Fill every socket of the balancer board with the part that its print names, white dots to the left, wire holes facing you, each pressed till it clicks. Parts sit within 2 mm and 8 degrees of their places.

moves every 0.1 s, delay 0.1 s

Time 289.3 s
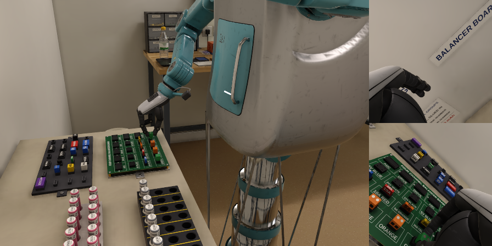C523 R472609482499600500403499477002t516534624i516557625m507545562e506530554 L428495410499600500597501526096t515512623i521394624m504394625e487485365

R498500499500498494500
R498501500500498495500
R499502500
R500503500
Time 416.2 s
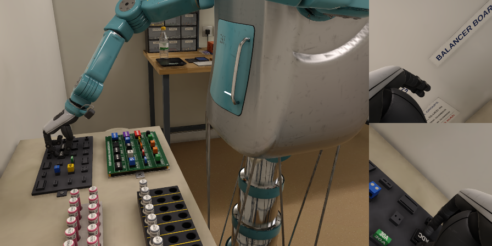C523 R405616459500600500403500475005t515532625i516560626m506544571e460517508 L428495410499600500597501526096t515512623i521394624m504394625e487485365

R500499500m500500497e502502504
R500496500e502502506
R500493500e502499507
R500490500t501508498i501492498m500500499e501496507
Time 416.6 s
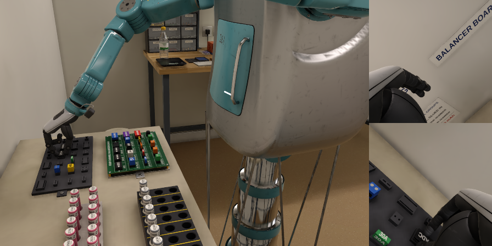C523 R405615459500600500403500475004t515533624i516560626m506544568e460518509 L428495410499600500597501526096t515512623i521394624m504394625e487485365

R501487501500498500500t500510497i501491497m500500498e501494509
R506485502500487500500t501511497i502490497m500500497e501488514
R511486504500475500500e500478515
R516489506500465500500e497470508
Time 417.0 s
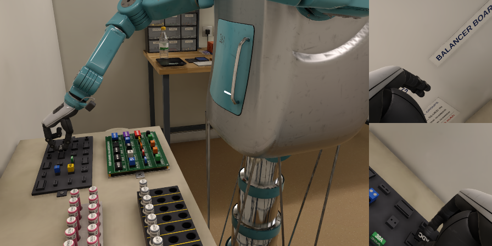C523 R406610460500600500405500468003t515533624i516560625m506544566e461515514 L428495410499600500597501526096t515512623i521394624m504394625e487485365

R518492506500461499500i501490497m500501498e495469498
R514494505500467499500
R509496504499476500500e497486494
R508498504500481499500e499496499
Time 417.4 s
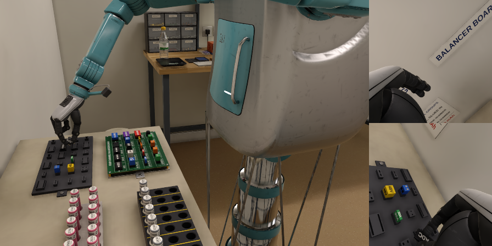C523 R412606462500600500434500425004t515534624i516560626m506545563e459503514 L428495410499600500597501526096t515512623i521394624m504394625e487485365

R509499504500482499500
R510499504500479499500
R514498505500469500500e502507505
R517497505500460500500e503513506
